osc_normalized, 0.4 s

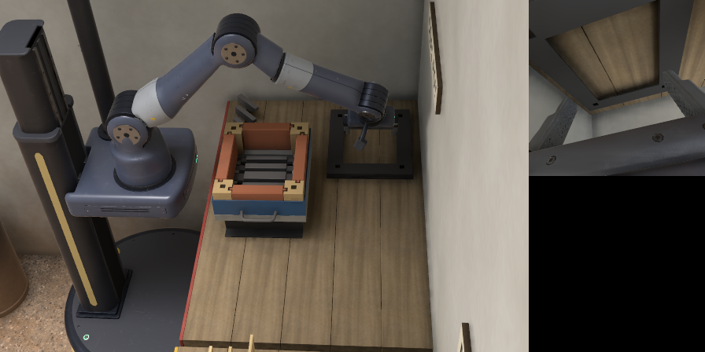R 640 112 100, 0 52 -85, -100 0 0, 104. Base. Camera 641 -1453 1465, -13 71 -69, 99 11 -8

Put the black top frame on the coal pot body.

[0.364, -0.025, -0.139, 0.147, -0.003, 0.008, -0.90, 0.000, 0.000, 0.000]
